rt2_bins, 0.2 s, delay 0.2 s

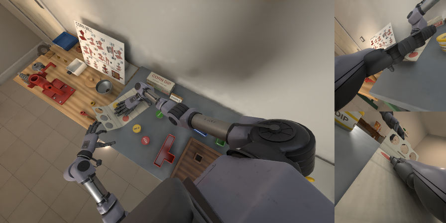R 582 3 788, 9 39 -92, 16 90 40, 29, tips 55 104 74, 30 143 97, 5 153 102, -20 145 97, -44 122 85. L 510 214 884, 24 -34 -91, -74 54 -40, 56, tips 122 -26 45, 22 -65 126, 5 -130 119, -19 -134 108, -43 -116 93. Base. Camera 200 -33 1585, 24 -20 -95, -65 -76 0

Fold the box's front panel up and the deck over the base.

0 128 128 128 128 128 128 216 128 128 128 128 128 128 128 128 128 128 128 128 128 128 128 130 108 136 124 127 119 117 128 128 128 128 128 128 128 130 129 128 128 128 128 128 128 128 128 128
